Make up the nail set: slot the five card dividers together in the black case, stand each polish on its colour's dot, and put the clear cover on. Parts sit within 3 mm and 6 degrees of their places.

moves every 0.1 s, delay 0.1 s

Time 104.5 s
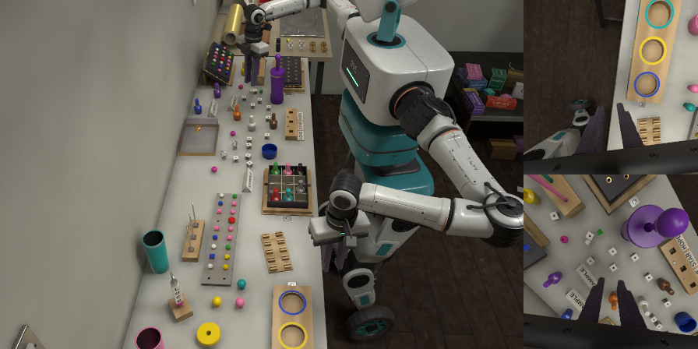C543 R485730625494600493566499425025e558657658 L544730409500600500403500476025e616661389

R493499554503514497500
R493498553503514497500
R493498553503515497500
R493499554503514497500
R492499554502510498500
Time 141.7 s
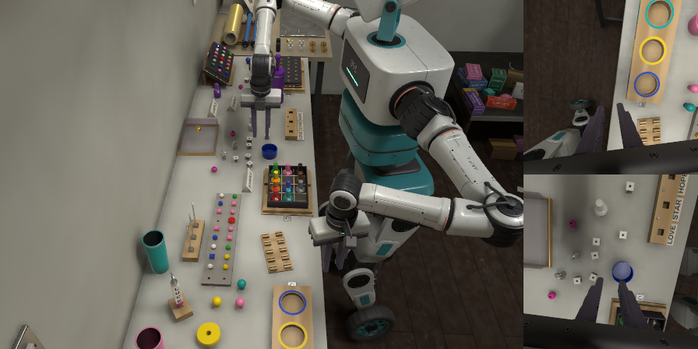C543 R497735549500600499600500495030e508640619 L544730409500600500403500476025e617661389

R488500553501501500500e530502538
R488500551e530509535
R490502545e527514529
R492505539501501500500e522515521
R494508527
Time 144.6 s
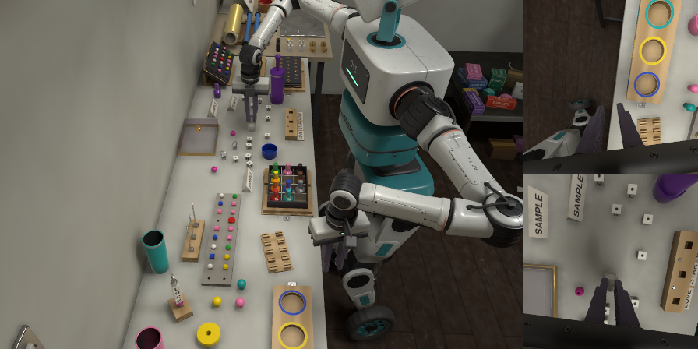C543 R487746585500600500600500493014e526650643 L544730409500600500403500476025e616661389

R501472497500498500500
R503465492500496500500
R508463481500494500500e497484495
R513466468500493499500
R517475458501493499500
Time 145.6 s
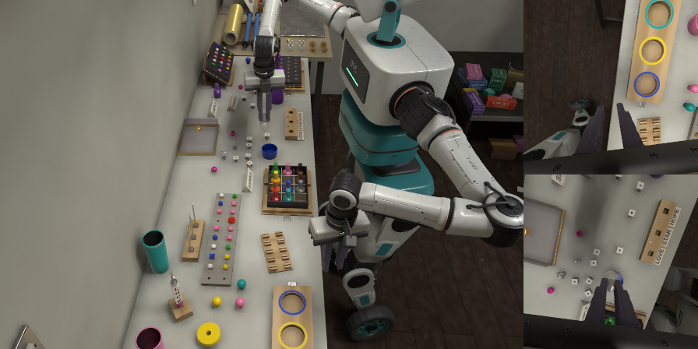C543 R501724553500600501599500514014e514637627 L544730409500600500403500476025e616661389

R520500450499493500500e477495451
R520500450499493500500e481495450
R520500449499493500500e484497448
R520500449499493499500e488499447
R519500449499493499500
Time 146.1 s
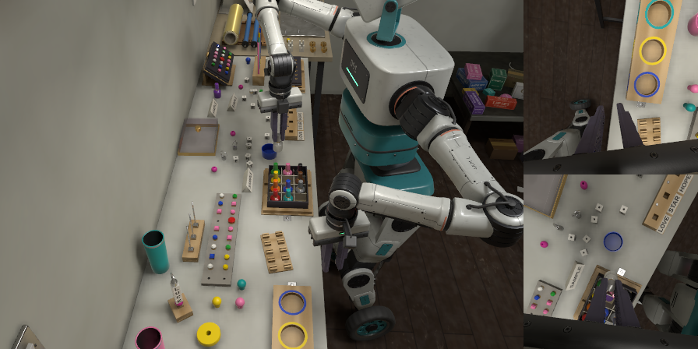C543 R514724522500600501596500529014e501634592 L544730409500600500403500476025e616661389

R519500449499492500500
R520500450499492500500
R520500451499493500500
R518502453499493500500
R516505459499494501500
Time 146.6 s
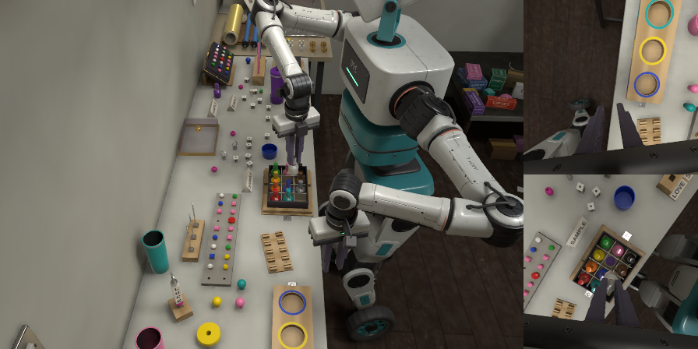C543 R525724498501600501591499541014e501636569 L544730409500600500403500476025e616661389

R512512469499495501500
R507518480499496500500
R503519491499497500500
R501515497
R500508500
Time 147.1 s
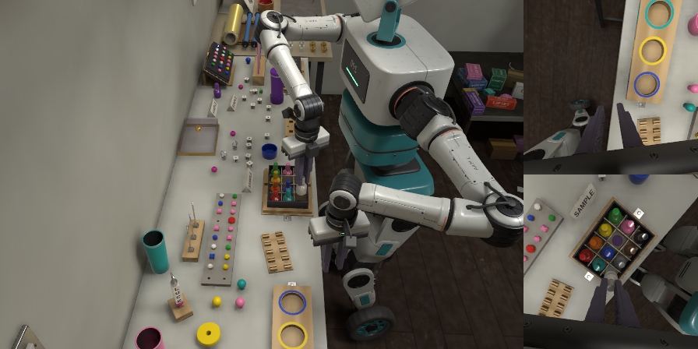C543 R530733485500600500588500548014e504642553 L544730409500600500403500476025e616661389

hold
hold
hold
R500505500
R500511500e501502497
R500514500
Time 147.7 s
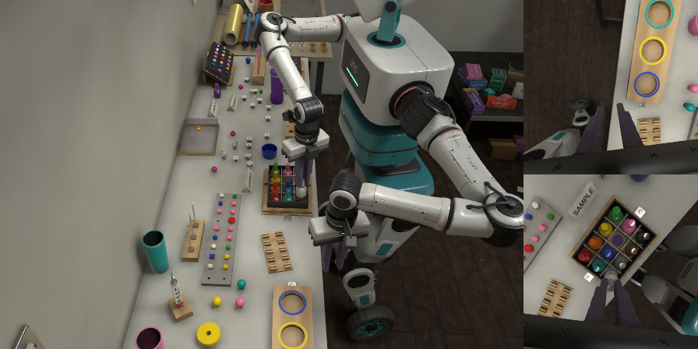C543 R530734486500600500588500548014e504643552 L544730409500600500403500476025e616661389

R500515500
R500516500
R500516500
R500513500
R500509500500500500511
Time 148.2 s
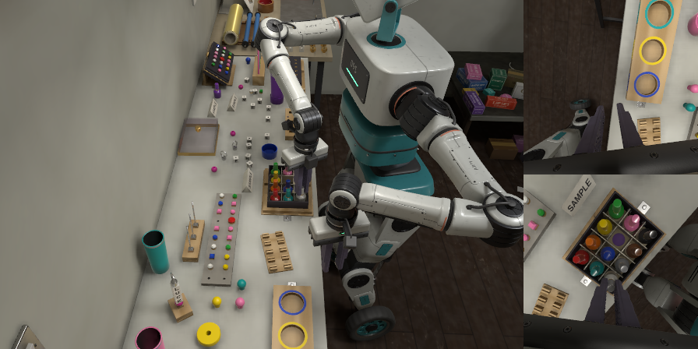C543 R530743486500600500588500548014e505647550 L544730409500600500403500476025e616661389

R500505500
hold
hold
hold
hold
R500488500
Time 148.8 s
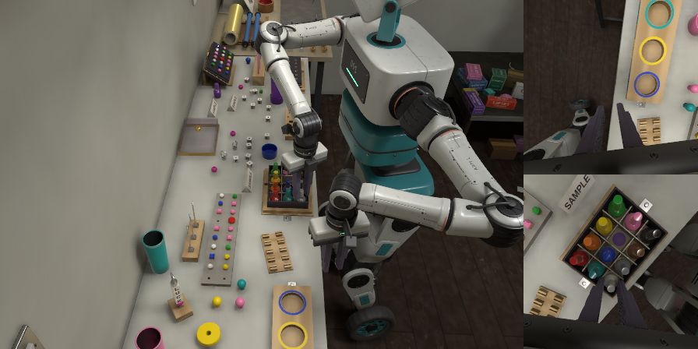C543 R530745486500600500588500548025e505648550 L544730409500600500403500476025e616661389

R498478503
R492476516500503500500
R485480532500506500500
R480489542500507500500
R477497547501507499500
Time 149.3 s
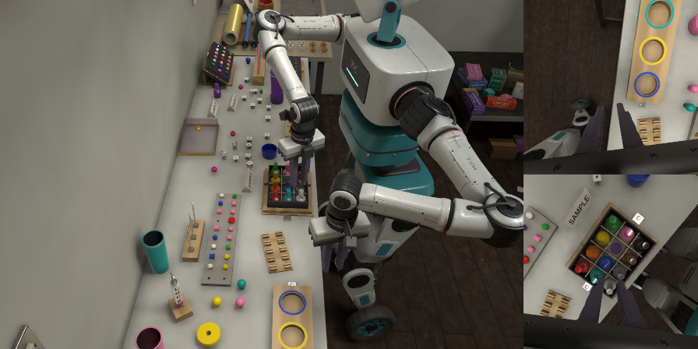C543 R526736493499600500590501544025e502642559 L544730409500600500403500476025e616661389

R476500549501507499500
R477500549501507500500
R477500549501507500500e502493550
R476500549500507500505e506494550
R476500548500507500500
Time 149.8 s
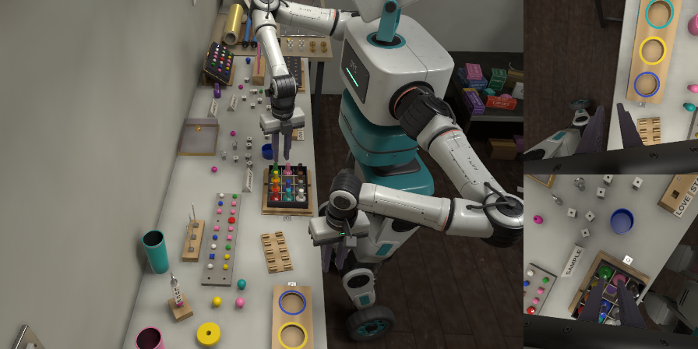C543 R513735519500600500595500531025e499639587 L544730409500600500403500476025e617661389

R477500548501507500500
R477500549501507500500
R477500549501508500500
R476501549501508500500e520501539
R476500548501507500500
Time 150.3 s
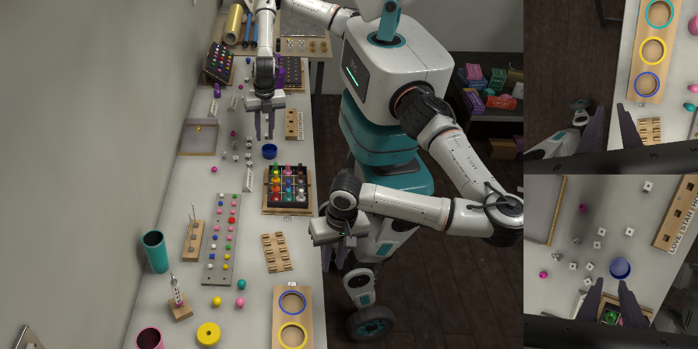C543 R499735545500600499598500518030e506639615 L544730409500600500403500476025e617661389

R476500548501507500500
R476500549501507500500
R476500549501507501500
R477500548500507501500
R477500548500507500500
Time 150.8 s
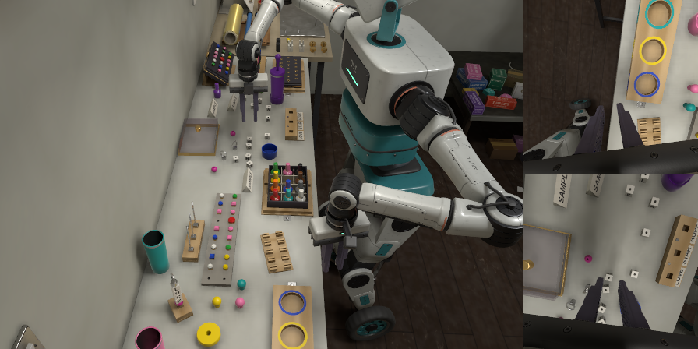C543 R484735575500600500600500503030e521643637 L544730409500600500403500476025e617661389

R476500549501507500500
R476500549501507500500
R476500548501508500500
R476500548501508500500
R477500549501507501500
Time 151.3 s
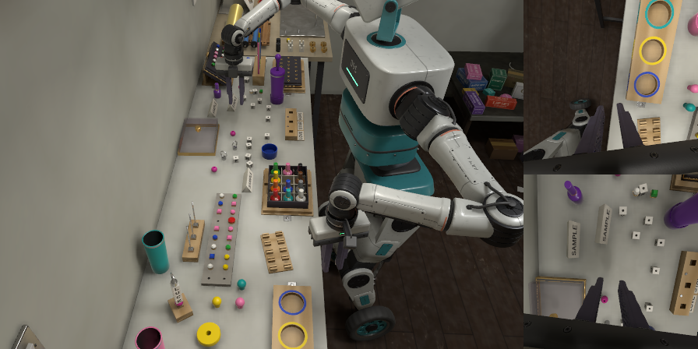C543 R470735601501600499599499489030e529647644 L544730409500600500403500476025e617661389

R477500549501507501500
R476500548501507500500
R476500548500507500500
R477501547500507501500
R479502542501506501500
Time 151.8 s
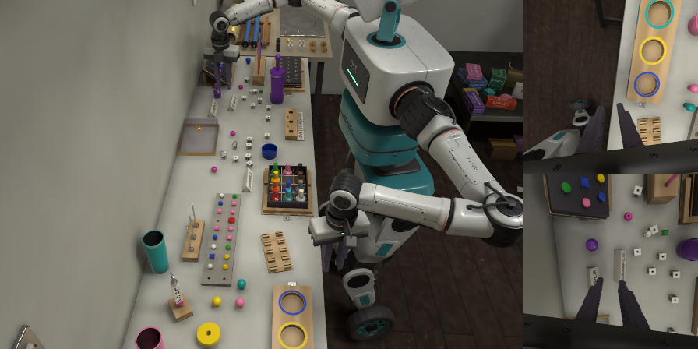C543 R458735625501600499597499477030e528649644 L544730409500600500403500476025e616661389

R482503535501505501500
R487508525501504500500
R492511515501503500500
R496508506501502501500
hold
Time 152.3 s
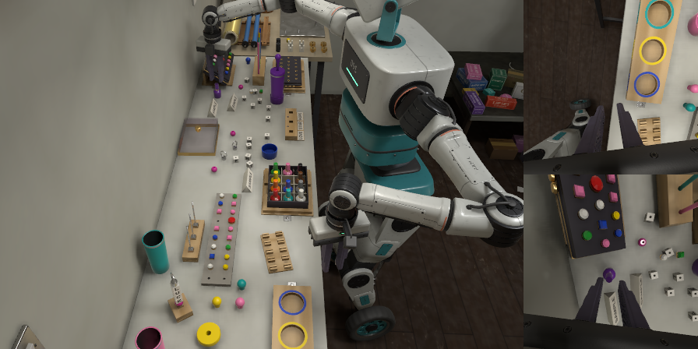C543 R450738642501600499595499468030e522653639 L544730409500600500403500476025e616661389

hold
hold
R500506501
R500512501
R499514500
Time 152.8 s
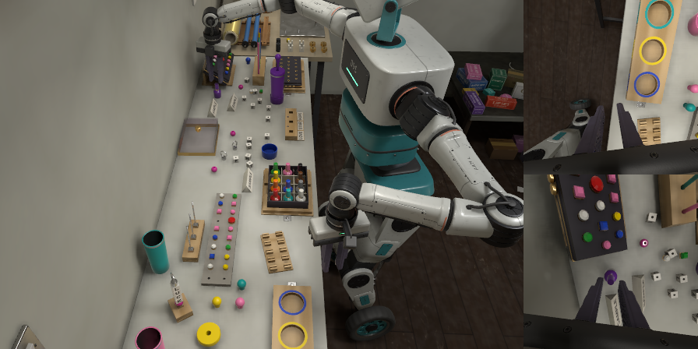C543 R450740642500600500595500467030e522653639 L544730409500600500403500476025e616661389

R499514499e495502495
R500512499
R500508500
R500505501
hold
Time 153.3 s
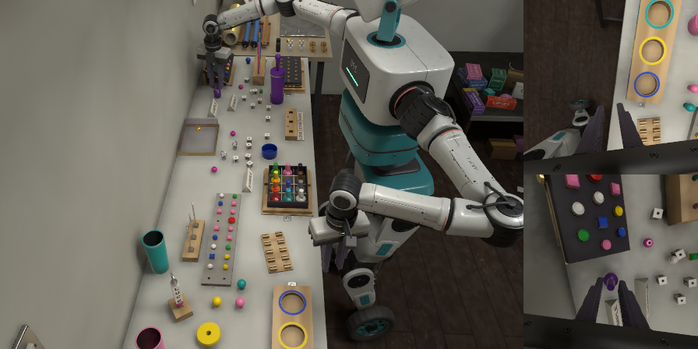C543 R449747642500600500595500467030e520655638 L544730409500600500403500476025e616661389

hold
R500500499500500500470
hold
hold
hold
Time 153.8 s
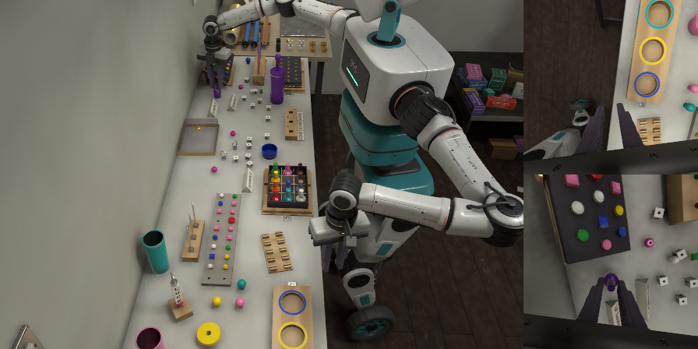C543 R449747642500600500595500467014e520655638 L544730409500600500403500476025e616661389

hold
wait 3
R501492500
R501482500
R501472498500499500500
R503465493500497500500
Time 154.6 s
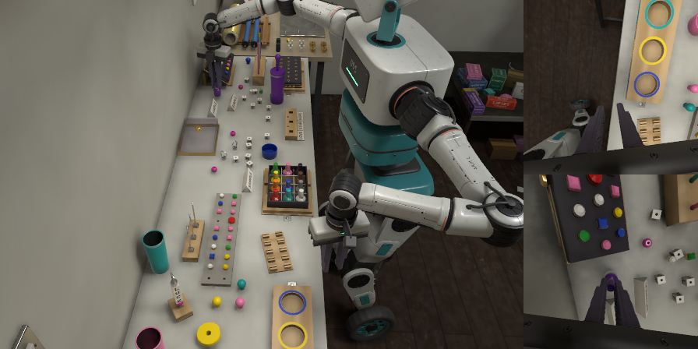C543 R449742642500600500595500468014e522652639 L544730409500600500403500476025e616661389

R509463482500496500500
R515466470500495499500
R519475461500495499500
R522484455499495499500
R523493453499494499500
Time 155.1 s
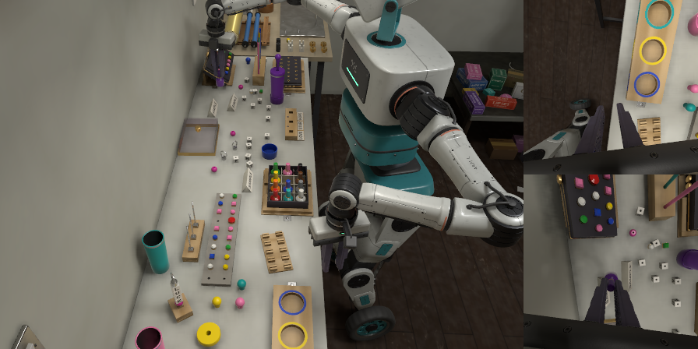C543 R457725627500600501597501476014e530646645 L544730409500600500403500476025e616661389

R524498452499494499500e504496502
R524500451499495500500e502493500
R524500451499495500500e497495497
R524500451500495499500
R523500451499495499500
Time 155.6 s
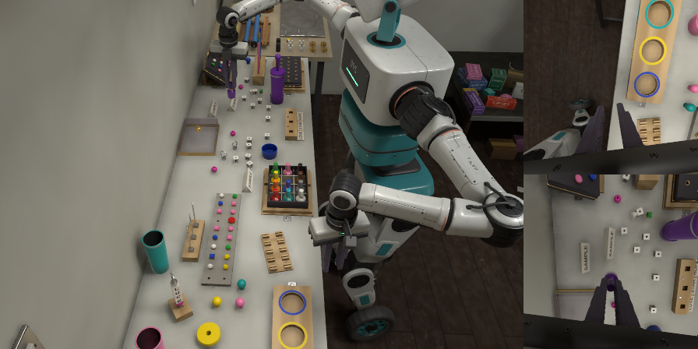C543 R469724604499600501599501485014e531644645 L544730409500600500403500476025e616661389

R523500451499495499500
R524500452499495500500
R524500452499494500500e484491485
R524500452499494499500e480489479
R523500451500495499500
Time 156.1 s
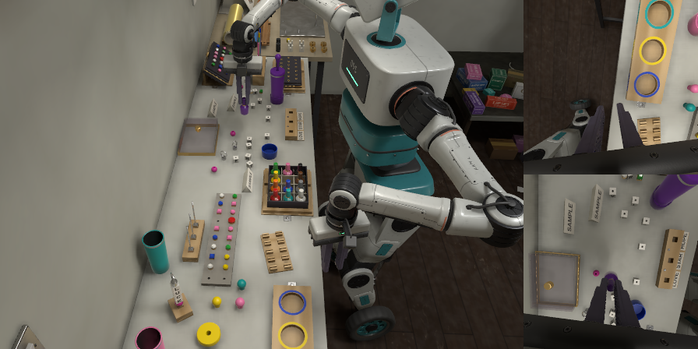C543 R483724578500600500600500495014e523641639 L544730409500600500403500476025e616661389

R524500451500495500500
R524500452499495500500
R523500452499495500500
R523500452499495500500e478491461
R523500452499494499500e480491457
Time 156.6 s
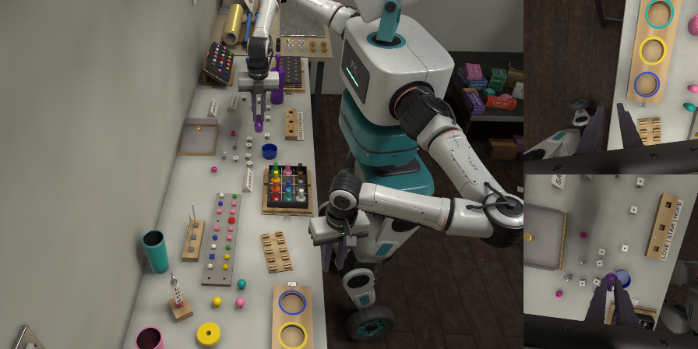C543 R496724551500600501600500505014e511637622 L544730409500600500403500476025e616661389

R524499452499494499500
R524500451499495500500
R523500451499495500500
R523500453500495500500
R521502457500495500500
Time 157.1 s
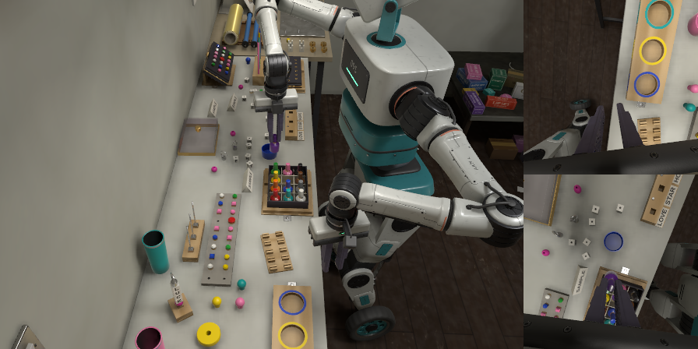C543 R511724522500600501599500516014e501634590 L544730409500600500403500476025e616661389

R519505461499496500500e498500457
R514512471499496500500e499504467
R509518482499497500500
R504519491499498500500
R500515497
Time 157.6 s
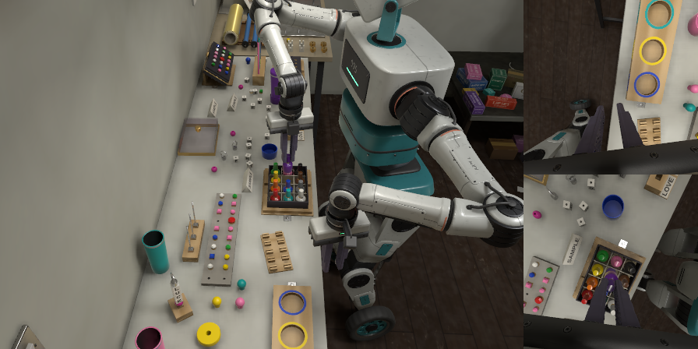C543 R520729506500600501597500523014e500636574 L544730409500600500403500476025e616661389

R500508500
R500503501
hold
hold
R500504500
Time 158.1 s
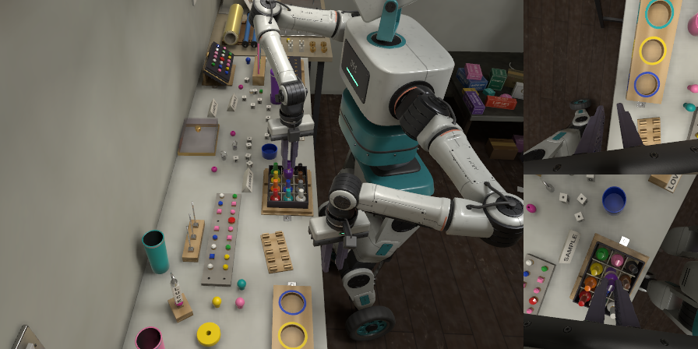C543 R520733506500600500597500524014e500638573 L544730409500600500403500476025e616661389

R500510500
R500514500
R500515500
R500516500
R500515500
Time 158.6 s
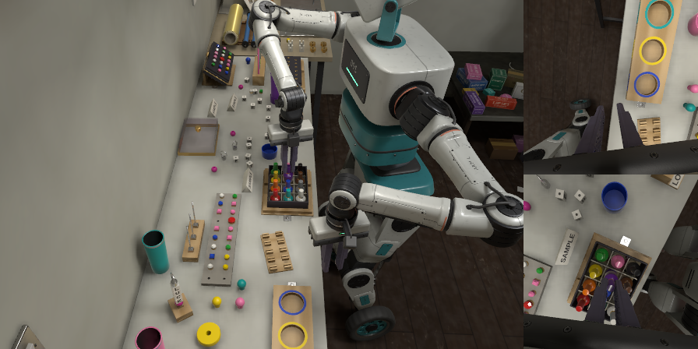C543 R520739506500600500597500524014e499642572 L544730409500600500403500476025e616661389

R500513500
R500510500500500500511
R500505500
hold
hold
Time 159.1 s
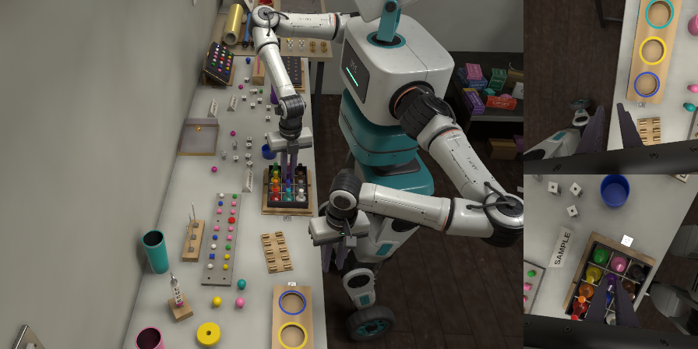C543 R520745506500600500597500524014e499645570 L544730409500600500403500476025e616661389

hold
hold
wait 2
R500489500
R498478502500498500500
R486476511499492500500
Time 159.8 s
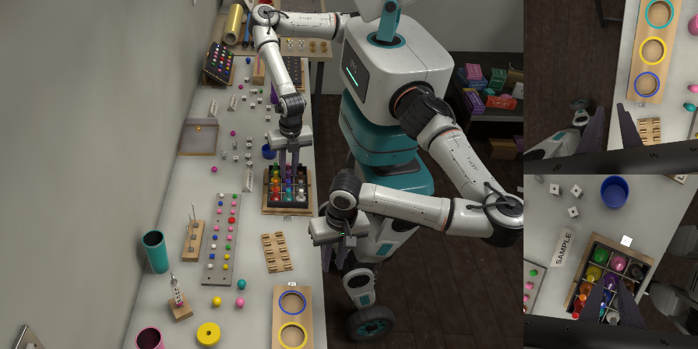C543 R520742506500600500597500524025e499644571 L544730409500600500403500476025e616661389

R474480521500486500500
R465489528500483500500
R460497531500482500515
R458500534501482500500
R459501534501482500500e504502531
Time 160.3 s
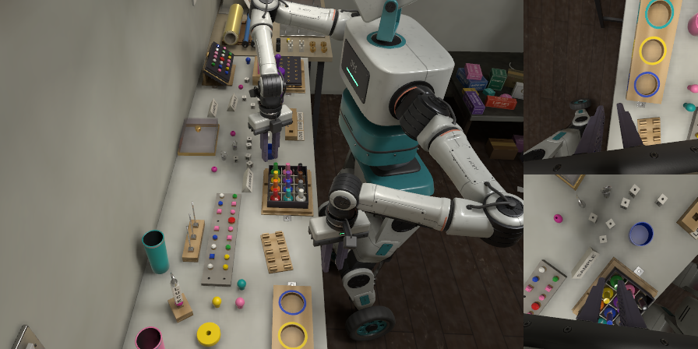C543 R500735521500600500585500553028e499641592 L544730409500600500403500476025e616661389

R459501533500482500500e505503529
R458500533500481500500e506503528
R459500533500481500500
R459500533501481501500
R459500533501482501500
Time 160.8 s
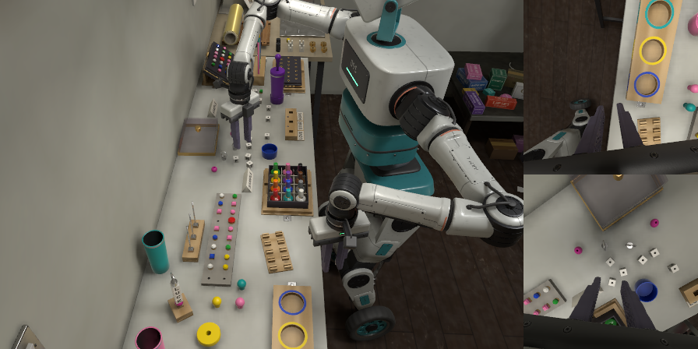C543 R480735537501600499564500577040e501643604 L544730409500600500403500476025e617661389

R458500533500482501500
R458500533500481500500
R459500533500481500500
R459500532500481501500
R460500532501482501500
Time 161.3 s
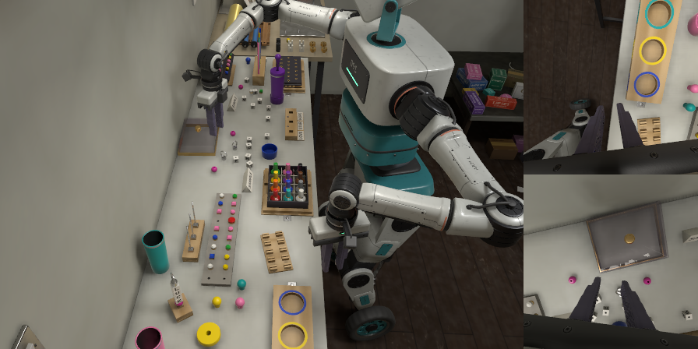C543 R456735555501600499534500594040e503647610 L544730409500600500403500476025e617661389

R464502529501484501500
R470505524500486501500
R479508516500489501500
R488511509501492501500
R494507503
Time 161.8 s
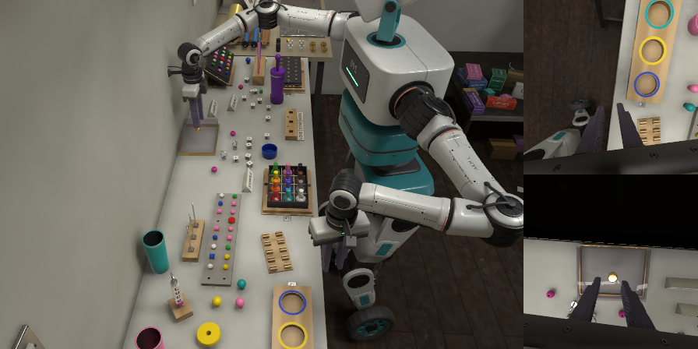C543 R440738567501600500509500600040e501653607 L544730409500600500403500476025e616661389

R498502501
hold
R500500500
R500502500
R500509500
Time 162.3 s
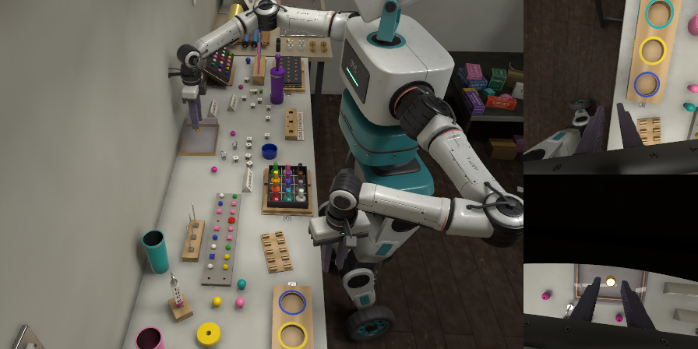C543 R439739568500600500507500600040e501654607 L544730409500600500403500476025e616661389

R500516500
R500517500
R500514500
R500507500
hold
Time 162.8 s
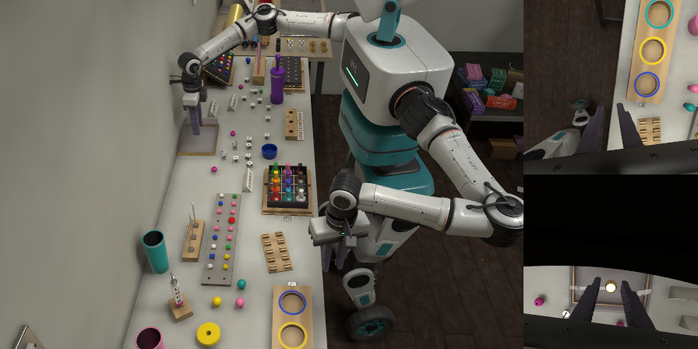C543 R439746568500600500507500600040e501658605 L544730409500600500403500476025e616661389

hold
R500500500500500500460
hold
hold
hold
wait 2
